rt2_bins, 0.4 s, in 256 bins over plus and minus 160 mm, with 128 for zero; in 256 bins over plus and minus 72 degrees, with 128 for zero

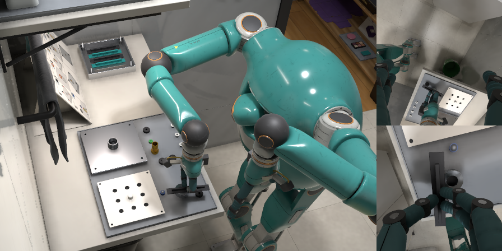R 381 76 77, 1 -1 -100, -25 -97 0, 1, tips 0 -10 145, 12 9 146, -12 9 146. L 339 320 319, -1 0 -100, 96 26 -1, 126, tips 0 75 145, 12 -74 147, -12 -74 147. Base. Camera 849 885 1350, -33 -59 -74, -90 42 6

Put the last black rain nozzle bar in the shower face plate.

0 130 49 153 128 128 82 255 128 128 128 128 128 128 128 128 128 128 128 128 128 128 128 0 128 128 128 128 128 128 128 128 128 128 128 128
